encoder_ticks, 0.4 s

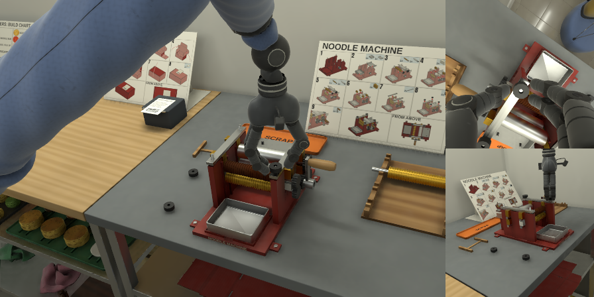R joints 25 130 -47 117 -59 24 14, 339 -792 187, 0 0 -100, 7 100 0, 33, tips 0 -28 177, 15 27 178, -15 27 178. Torso joints 660. Base. Camera -506 -666 760, 85 -1 -52, -7 -99 -11
2327,3528,1510,3380,1382,2325,2202,33,0,-28,177,15,27,178,-15,27,178,660,0,0,2048

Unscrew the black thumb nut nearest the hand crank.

2380,3499,1510,3381,1321,2304,2711,33,0,-28,176,15,28,178,-15,26,178,660,0,0,2048
